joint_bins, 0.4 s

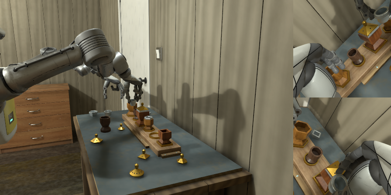R joints 109 36 -97 99 74 -53 72, 687 80 1020, -1 -1 -100, 91 41 -1, 33, tips 14 24 134, 26 73 136, 7 73 135, -11 47 60. L joints 90 83 -87 126 67 -54 60, 625 272 1003, 0 0 -100, -97 24 0, 77, tips 11 -4 134, 26 -97 135, 7 -98 135, -11 -43 71. Torso joints 635. Base. Camera 335 -1102 1295, 33 92 -21, 94 -34 -1

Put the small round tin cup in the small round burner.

134 75 132 54 151 115 120 45 128 128 128 128 128 128 128 128 128 128 128 128 112 172 125 135 149 160 71 191 128 128 128 128 128 128 128 128 128 128 128 128 128 128 128 128
